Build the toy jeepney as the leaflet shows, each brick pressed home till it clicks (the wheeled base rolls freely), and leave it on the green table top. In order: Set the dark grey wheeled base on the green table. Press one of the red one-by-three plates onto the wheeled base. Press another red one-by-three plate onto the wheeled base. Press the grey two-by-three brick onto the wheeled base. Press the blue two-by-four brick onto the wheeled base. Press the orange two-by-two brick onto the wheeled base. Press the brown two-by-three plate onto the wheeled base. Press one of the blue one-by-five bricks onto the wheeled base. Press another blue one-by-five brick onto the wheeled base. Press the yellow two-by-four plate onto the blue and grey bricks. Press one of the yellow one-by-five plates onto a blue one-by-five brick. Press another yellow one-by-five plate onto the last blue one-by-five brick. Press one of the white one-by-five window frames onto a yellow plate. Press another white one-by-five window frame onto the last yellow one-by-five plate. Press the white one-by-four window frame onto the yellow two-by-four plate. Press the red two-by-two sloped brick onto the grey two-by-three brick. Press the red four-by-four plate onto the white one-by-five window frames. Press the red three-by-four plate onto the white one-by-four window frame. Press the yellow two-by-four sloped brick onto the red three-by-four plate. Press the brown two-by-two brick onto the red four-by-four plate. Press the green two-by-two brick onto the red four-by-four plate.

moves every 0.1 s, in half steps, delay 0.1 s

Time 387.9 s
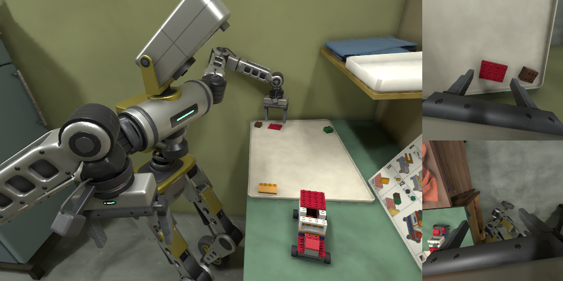C529 R458585319500600500400500502110e393562313 L569641527500600500413500550080e504557540

L500532500e512512500
L500526500e510510500
L500516500
hold
hold
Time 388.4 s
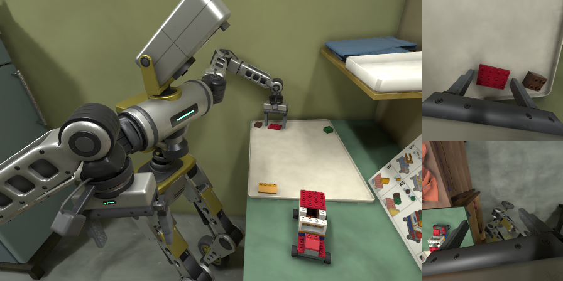C529 R458585319500600500400500502110e393561313 L569648527500600500413500550080e506559540

L498500500500500500460
L498500500500500500460
L500500500500500500460
L500500500500500500490
L500500500500500500490
L500500500500500502490
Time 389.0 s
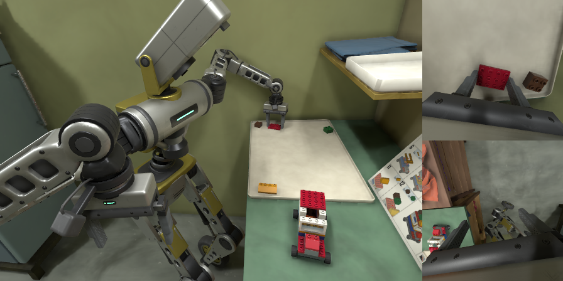C529 R458585319500600500400500502110e393561313 L569648527500600500413500550062e506559540

hold
hold
hold
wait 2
L500486500
L499468496
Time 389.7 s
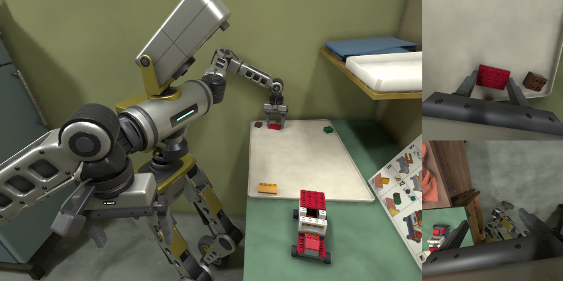C529 R458585319500600500400500502110e393561313 L569648527500600500413500550062e507559540

L496454472
L495450444500498500500
L494460418500496500500e500496500
L491472402500496500500e514506499
L491480396
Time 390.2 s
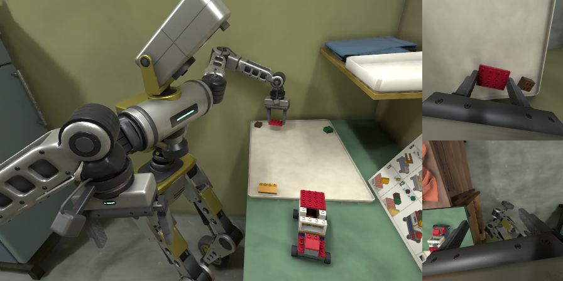C529 R458585319500600500400500502110e393562313 L568638519500600500413500549062e505556540

L491484394500496500500
L491486394
L489486394498496500500
L489484394498496500500
L491484394
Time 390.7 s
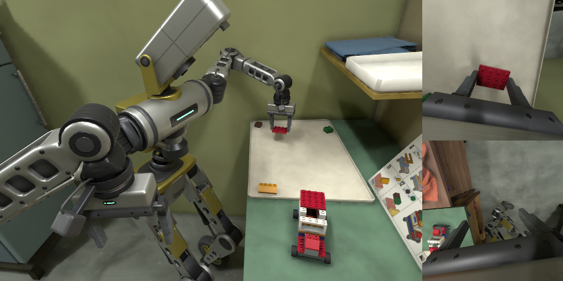C529 R458585319500600500400500502110e393561313 L565633488500600500411500546062e516559538

L491484394500496500500
L491486394
L491486394500496500500
L491484394498496500500
L491484394498496500500
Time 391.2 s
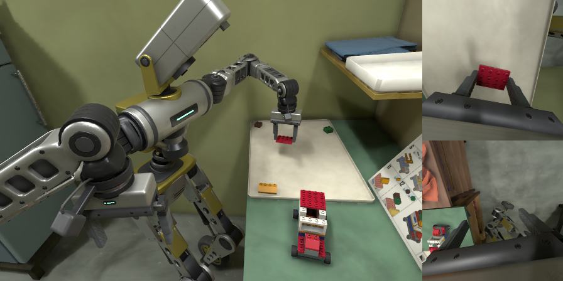C529 R458585319500600500400500502110e393561313 L563628459500600501410500543062e539567527

L491484394500496500500
L491484394500496500500e575524406
L489484394
L491484394500496500500
L491486394
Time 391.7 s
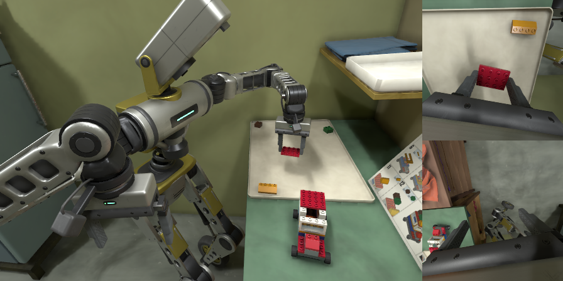C529 R458585319500600500400500502110e393562312 L560624431500600500408500540062e560575503

L491486394498498498500
L489484394498496498500
L489486392
L489488394500498500500
L491488394500496500500
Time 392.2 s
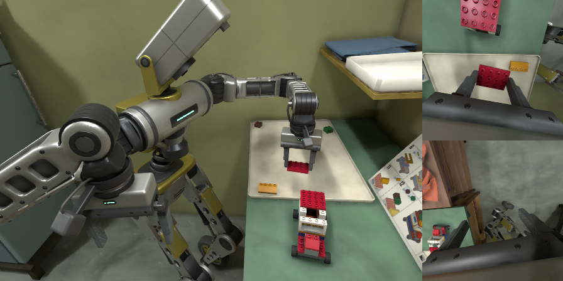C529 R458585319500600500400500502110e393562312 L558620402500600500407500537062e569577472

L491488394
L491490394498498498500
L491492394498498498500
L491500402498496500500
L493510416
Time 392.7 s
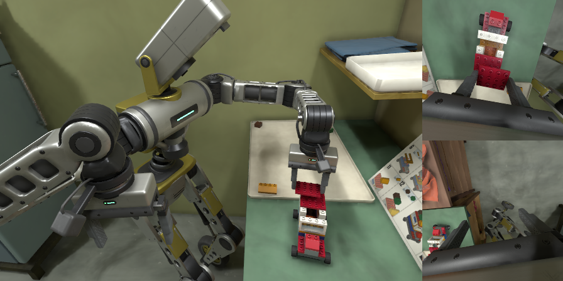C529 R458585319500600500400500502110e393562312 L555617374500600501406500534062e565575444

L496520442498498498500
L498524468500498498500
L500520488500498500500
L501514496
hold
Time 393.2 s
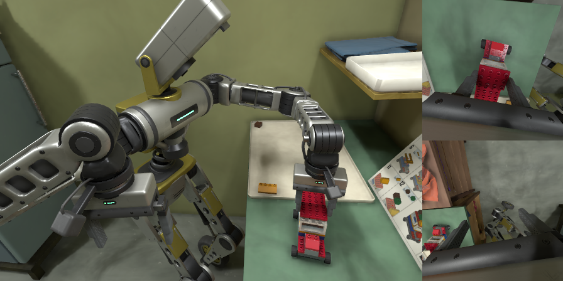C529 R458585319500600500400500502110e393562312 L553621360500600501405500532062e560575431

hold
hold
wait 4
L500506500
L500510500500498500500
L500508502
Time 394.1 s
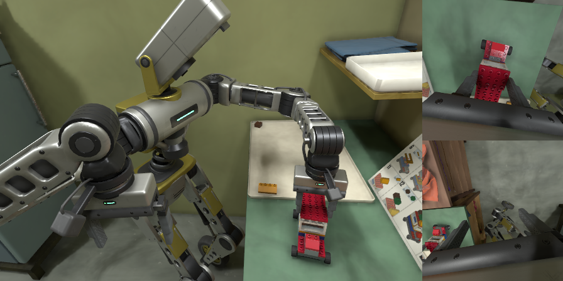C529 R458585319500600500400500502110e393562312 L554623360500600500405500532062e560576431

L501502504
L501502504
L500504502
L502504500
L504506499
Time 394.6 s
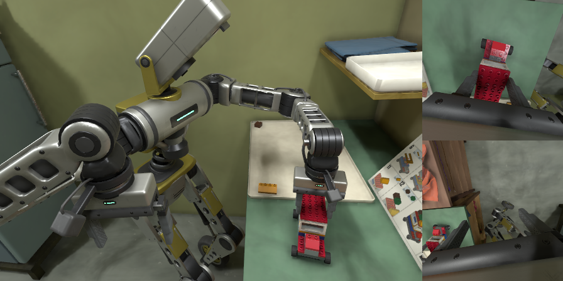C529 R458585319500600500400500502110e393562312 L554624360500600500405500531062e560577432

L500518500
L498530500
L498530500
hold
L498516502
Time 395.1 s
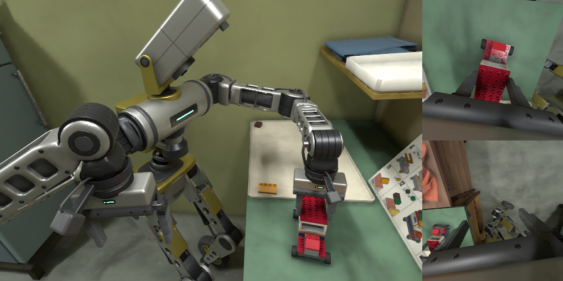C529 R457585319500600500400500502110e393562313 L554625360500600500405500531062e560577432

L500506502
L500502502
hold
hold
hold
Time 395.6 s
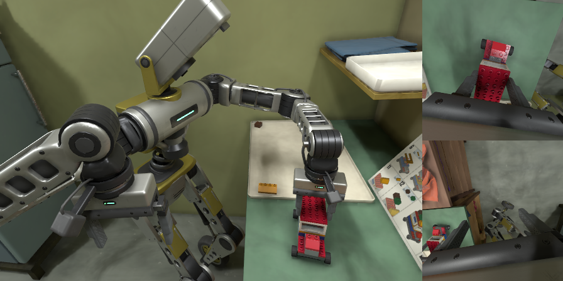C529 R458585319500600500400500502110e393562312 L554625360500600500405500531062e560577432

hold
L500502500500500500510
L500502500500500500509
L500498500
L500486500
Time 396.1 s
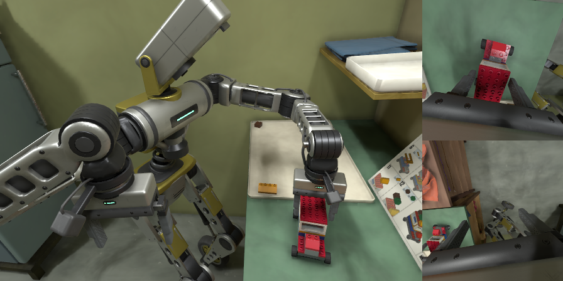C529 R458585319500600500400500502110e393562312 L554625360500600500405500531071e560577432

L497474505
L489466527
L482466553500498500509
L476478574500496500500
L468496586
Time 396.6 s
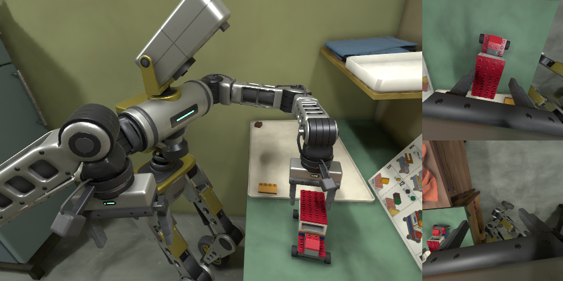C529 R458585319500600500400500502110e393562312 L552620364500600500405500531074e562575437

L465510593502498502500
L467520592502498502500
L469530590
L468540586500496500500
L469552582
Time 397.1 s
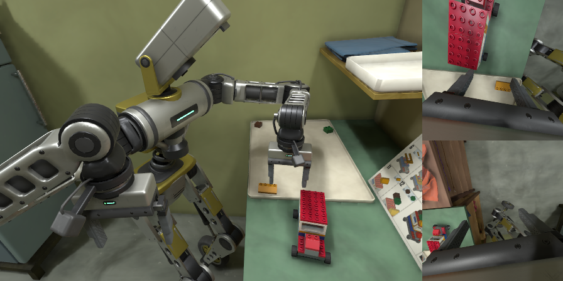C529 R458585319500600500400500502110e393562313 L543621389500600500404500528080e568578456

L472558575502498502500
L476558564502498502500
L480556555
L486544542500498500500
L489530529
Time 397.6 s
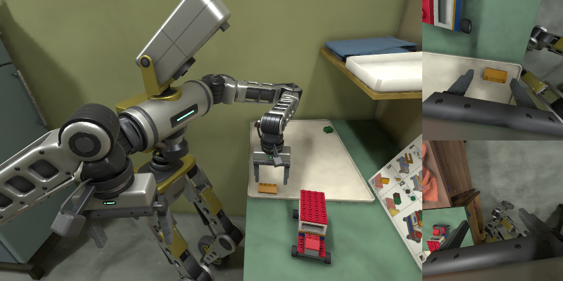C529 R458585319500600500400500502110e393562313 L536636408500600500403500526080e567586473

L495514513
hold
hold
L500510498500498502500
L499522496
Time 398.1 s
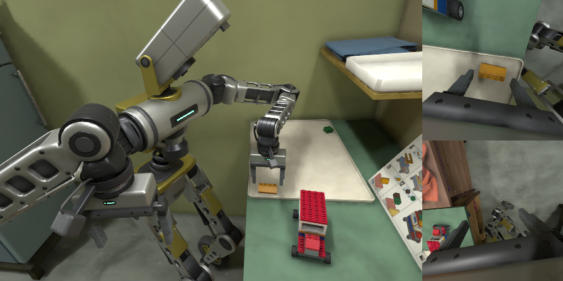C529 R458585319500600500400500502110e393562312 L535640412500600500403500525080e566587477

L500530498500500500500
L500532500
L500524500
L500516500
hold
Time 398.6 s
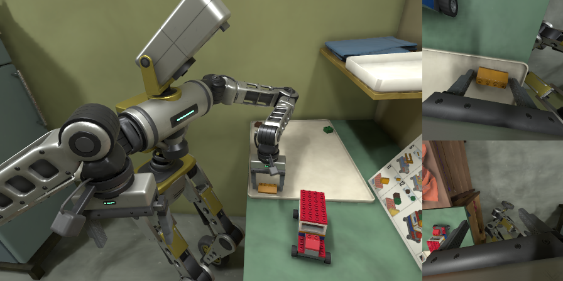C529 R458585319500600500400500502110e393562312 L535647412500600500403500525080e565590477

hold
hold
L500500500500500500460
L500500500500500500460
L500500500500500500460
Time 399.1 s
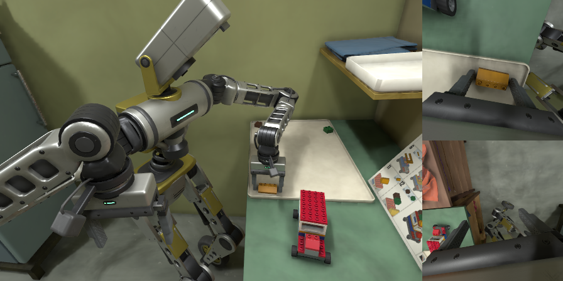C529 R458585319500600500400500502110e393562312 L535648412500600500403500525063e565591477

L500500500500500500490
L500500500500500500490
L500500500500500500490
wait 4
L500484500
L502466498
L505444485e511470482
L510430467500502500500
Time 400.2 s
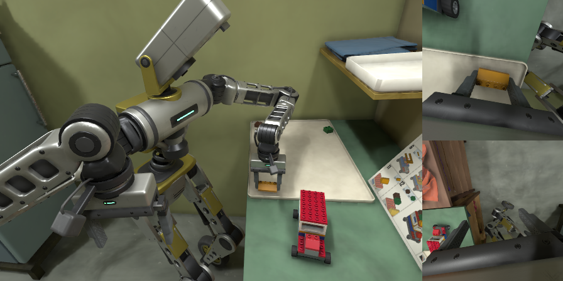C529 R458585319500600500400500502110e393562312 L535644411500600500403500525062e566589477

L518424447
L522428435502504500500
L524432426
L527438421500502500500
L530456415498502500500
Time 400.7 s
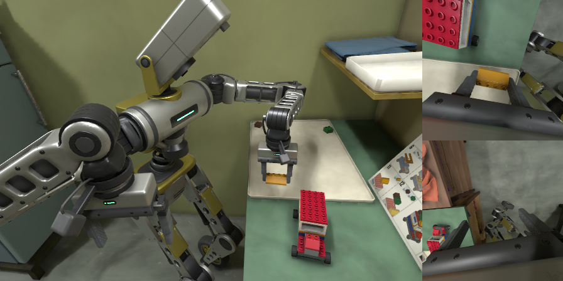C529 R458585319500600500400500502110e393562312 L540625397500600501404500527062e568580462

L533476408498504500500
L534490404
L533498402500502498500
L533504408500502498500
L529510419498504498500
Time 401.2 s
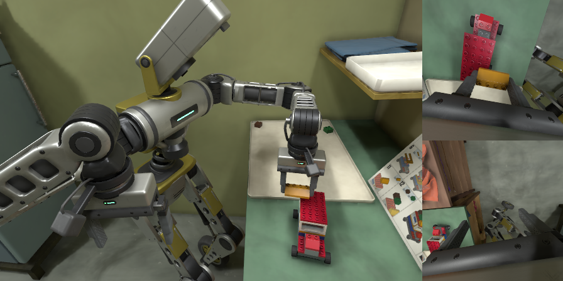C529 R458585319500600500400500502110e393562312 L548618373499600501404499529062e564576442

L523512440
L515514462500502498500
L509510482
L503506493
hold
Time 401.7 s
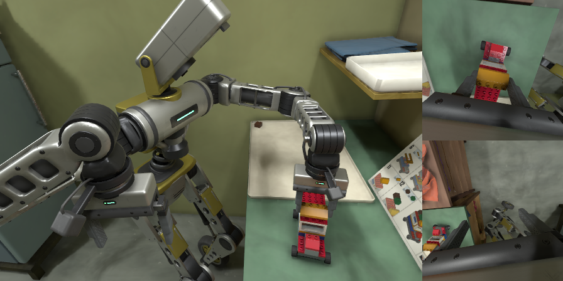C529 R458585319500600500400500502110e393562312 L553621359500600501405499531062e559575430

hold
hold
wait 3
L500504500
L500506500
L502506500
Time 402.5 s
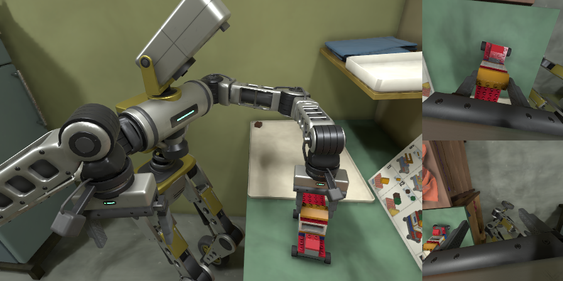C529 R458585319500600500400500502110e393562312 L553621358500600500405500531062e559575430

L502504500
L504504499
L500516500
L498530500
L498530502500502500500
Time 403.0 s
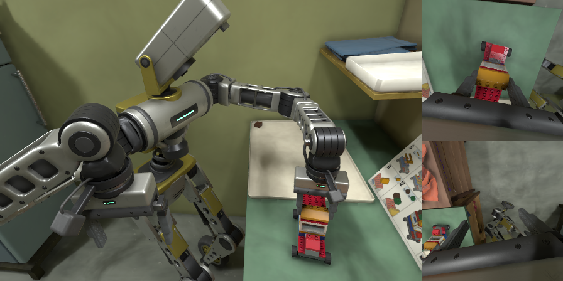C529 R458585319500600500400500502110e393562312 L553622358500600500405500531062e559575430

hold
L498514502
L500504502
L500502502
hold
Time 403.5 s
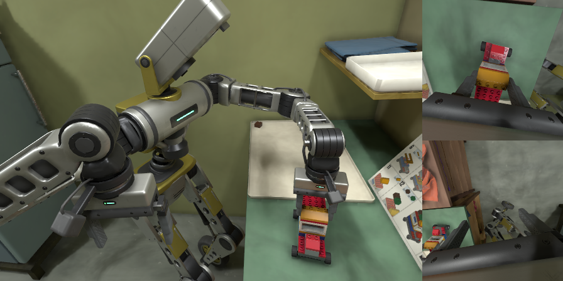C529 R458585319500600500400500502110e393562313 L553623358500600500405500531062e559576430

hold
hold
L498502500500500500510
L498502500500500500509
hold
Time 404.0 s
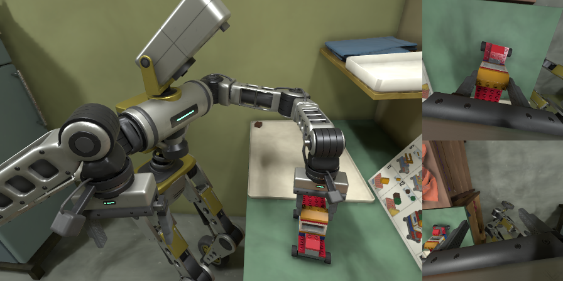C529 R458585319500600500400500502110e393562312 L553623359500600500405500532062e559576430

hold
L500494500
L502474500
L501456504
L498454531500502500500
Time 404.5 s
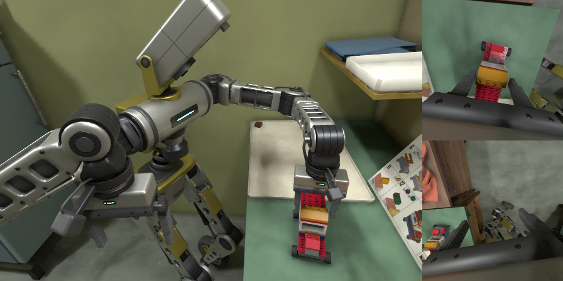C529 R458585319500600500400500502110e393562312 L553620359500600500405500531071e559575430

L496466564500504500500
L500484592500506500500
L496504605
L496516611502504500500
L496518611502506500467
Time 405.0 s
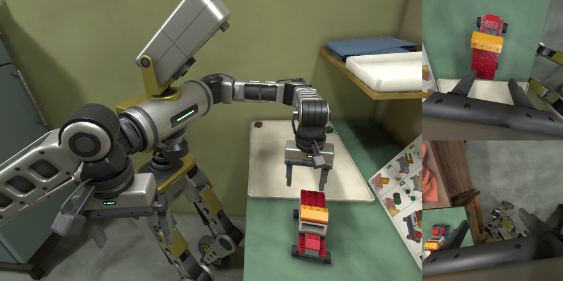C529 R458585319500600500400500502110e393562312 L553615379501600499406501535071e566573446

L496518611500506502500
L496520611500504502500
L496520611502504502500
L496520611502506502500
L498518611502506502500
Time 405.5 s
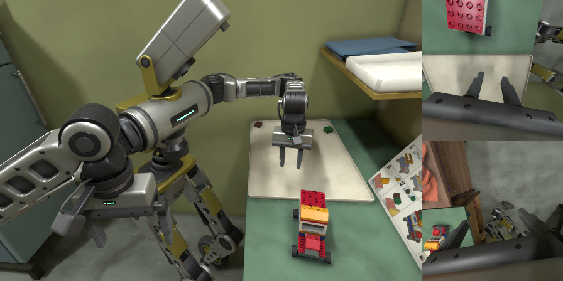C529 R458585319500600500400500502110e393562312 L552619406500600499408501539038e568577475

L498518611500506500500
L495518609500506500500
L495518609
L495518609502504502500
L497518609502506502500
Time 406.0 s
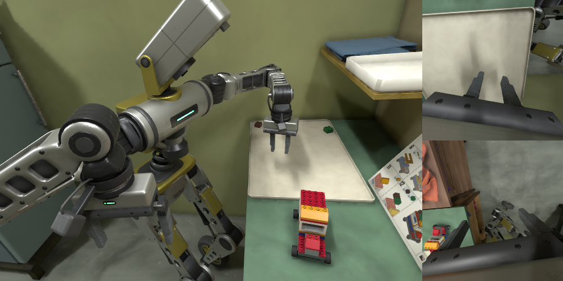C529 R458585319500600500400500502110e393562312 L551624435500600499410501543038e557575507

L501518608500506500500
L505518609500504500500
L504518611502504500500
L500518612502504500500e377454559
L494516611500506500500e376458543
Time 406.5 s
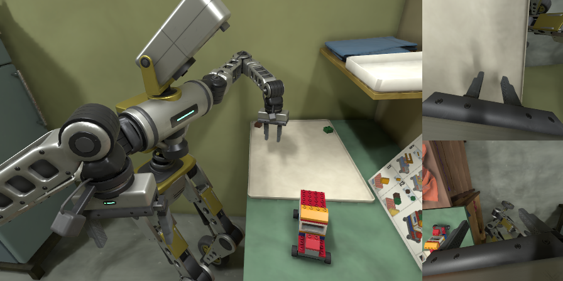C529 R458585319500600500400500502110e393562312 L551629468500600500412500548038e529563533

L487516609e381460528
L489516608500504500500e391464516
L493518609502506500500e405472507
L496518611502506500500e420478500
L496518611500506502500e434484497
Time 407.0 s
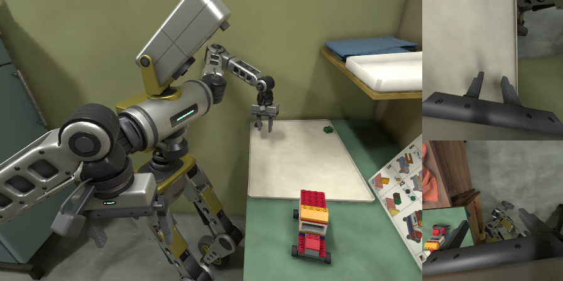C529 R458585319500600500400500502110e393561313 L549634497500600500415501552038e499553540

L497516609500506500500e448490494
L497516607500506500500e458498496
L498516600502506500500e471502498
L497516588502506500500e481504498
L497512566e487504498
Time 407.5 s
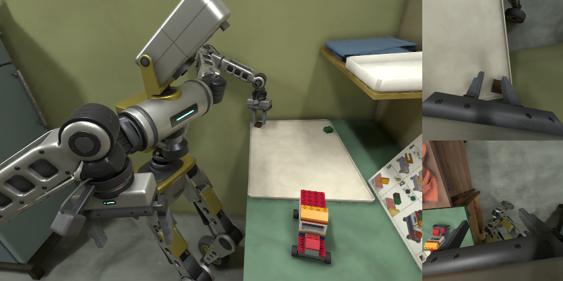C529 R458585319500600500400500502110e393561313 L548639525500600500417500556038e485551539

L499506545500504500500e496508501
L500504522
hold
hold
hold
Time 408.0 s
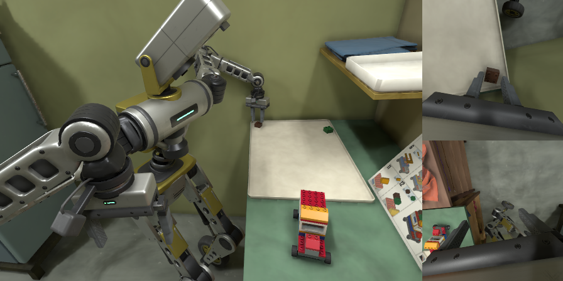C529 R458585319500600500400500502110e393562313 L547640534500600500419500558038e483552539

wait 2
L500508500
L500518502
L502528502
L502530500
L500522500
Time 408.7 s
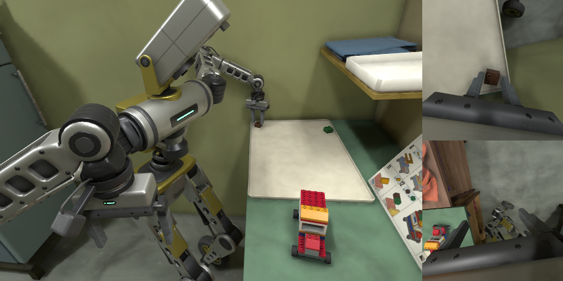C529 R458585319500600500400500502110e393562313 L548643534500600500419500558038e485553539

L498512500
L500506500
hold
L500500500
L498500500500500500462
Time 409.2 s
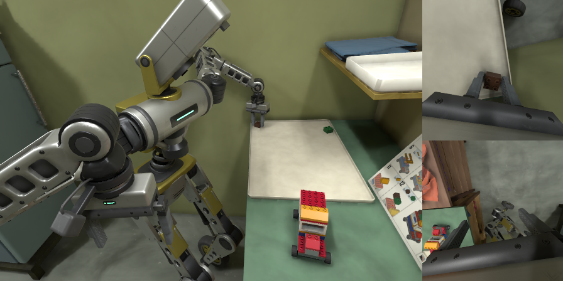C529 R458585319500600500400500502110e393562313 L548647534500600500419500558038e487554540

hold
L500500500
hold
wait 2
L500484500
L501468496
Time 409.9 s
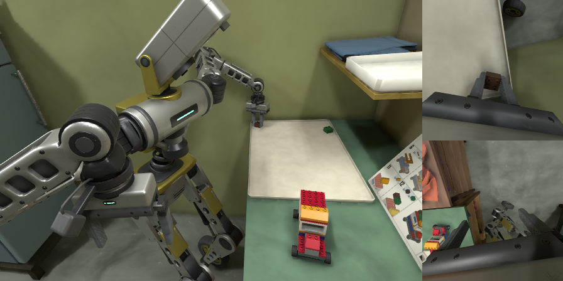C529 R458585319500600500400500502110e393562313 L548647534500600500419500558030e486554540

L502456471500498500500e491488496
L503452444500494500500e495486495
L506460417500494500500e509484496
L507472401500494500500e525494501
L507480394500496500500
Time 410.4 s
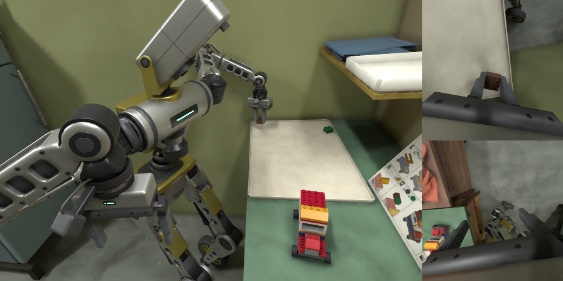C529 R458585319500600500400500502110e393562312 L549636520500600500417500555030e485550539

L507484393500494500500
L507486393498494500500
L509486392498494500500
L509486392500494500500e589526497
L507486393500494500500e595538493
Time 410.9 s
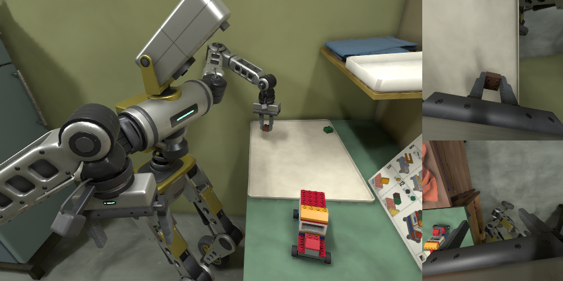C529 R458585319500600500400500502110e393562313 L551631491500600500414500551030e500551539

L507484393498494500500
L509484394498494500500
L509486392500494500500
L507486393500494500500
L507484393500494500500
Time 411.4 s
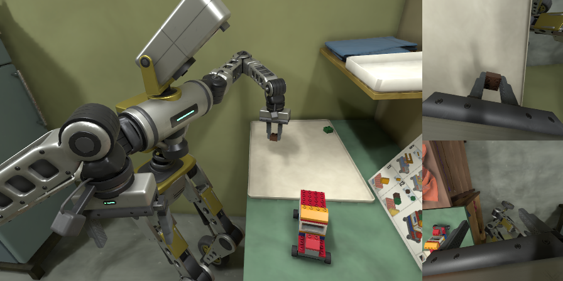C529 R458585319500600500400500502110e393562312 L553627462500600501411500547030e530562533

L507484393498494500500
L509486392498494500500
L509486392
L507486393500496500500e569526388
L507484391500494498500e558514382
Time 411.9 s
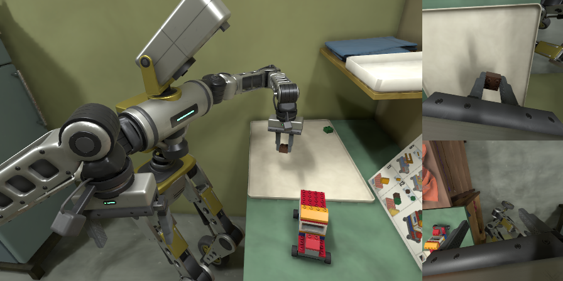C529 R458585319500600500400500502110e393562312 L555624436500600500409500543030e556576508

L507484393500494498500
L507486393500496500500
L509484392498496500500
L509484392498494500500
L507486393e507480393
